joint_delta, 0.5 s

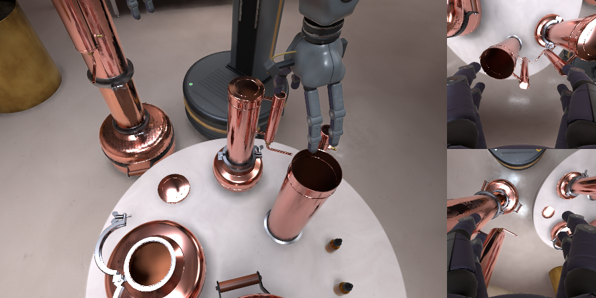R joints 85 30 -82 115 88 -97 -6, 534 24 572, 0 0 -100, 0 100 0, 151, tips 22 -87 176, 22 87 176, -22 87 176, -22 -87 176. L joints -18 74 21 112 73 -102 74, 487 581 505, -6 9 -99, -52 -85 -4, 151, tips 22 88 176, 22 -88 176, -22 -88 176, -22 88 176. Torso joints 529. Camera 891 714 921, -42 -38 -82, -68 74 1

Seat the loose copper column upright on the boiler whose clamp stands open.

R500500501500501500500500 L649519323478460500384500
